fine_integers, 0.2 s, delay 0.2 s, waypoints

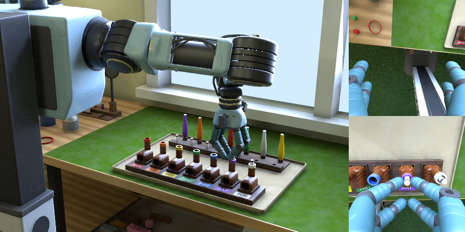R 349 -377 894, -1 -3 -100, -10 -99 3, 9, tips 19 -12 131, 19 13 131, -19 9 129, -19 -8 129. L 323 181 1087, 0 0 -100, 0 -100 0, 112, tips 19 66 131, 19 -66 131, -19 -66 131, -19 66 131. Base. Camera -828 -816 1439, 84 43 -33, 46 -89 -1
34886,-37651,89410,31072,-1514,-140,902,1863,-1210,13094,1857,1312,13110,-1857,887,12938,-1857,-840,12929,32315,18076,108727,-31399,-2,35,11170,1857,6610,13104,1857,-6606,13105,-1857,-6606,13105,-1857,6614,13101,0,0,0

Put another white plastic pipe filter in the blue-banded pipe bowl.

43569,-35554,90117,31067,-1509,-135,2768,1864,-2188,13108,1857,2236,13105,-1857,2107,13073,-1857,-2074,13052,32314,18102,108722,-31406,-1,20,11170,1857,6610,13104,1857,-6606,13105,-1857,-6606,13105,-1857,6614,13101,3,-27,-2
